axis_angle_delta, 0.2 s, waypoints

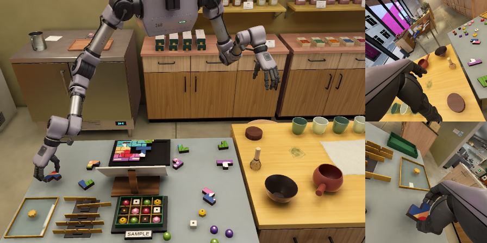R 358 -688 49, -1 0 -100, 54 -84 -1, 45, tips 15 16 124, 23 76 125, 5 77 125, -12 41 56, -27 39 52. L 419 321 311, 0 0 -100, -100 0 0, 96, tips 15 12 123, 26 -105 124, 5 -106 125, -16 -106 122, -40 -102 103. Base. Camera 1419 -512 953, -76 32 -57, 40 92 -1

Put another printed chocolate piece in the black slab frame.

right position: 0.1 -0.1 0.1; rotation: 0.01 -0.02 1.00 19.5; gripper: 3.1; thumb: 0.1 1.0 -0.1; index: 0.0 -0.5 -0.1; middle: 0.0 -0.5 -0.1; ring: 0.0 0.0 0.0; little: 0.0 0.1 -0.1
left position: 0.0 0.0 0.0
base: 0.0 0.0 0.0
